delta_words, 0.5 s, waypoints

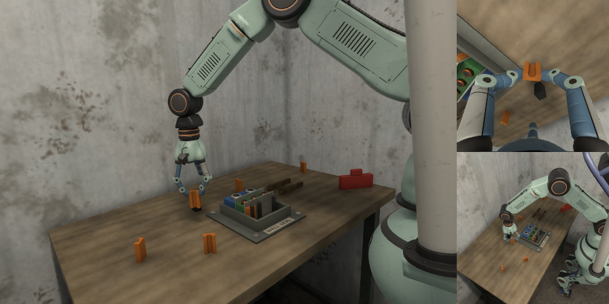R -116 289 753, 0 100 -1, -82 1 58, 90, tips 0 -25 146, 18 12 147, -97 56 127. Base. Camera 397, -1 24 97, 100 6 0

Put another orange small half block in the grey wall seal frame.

R right 97 up 28 near 3 tipnear 1 ccw 27 tipleft 1 close 15t500506498i495493497m500499500
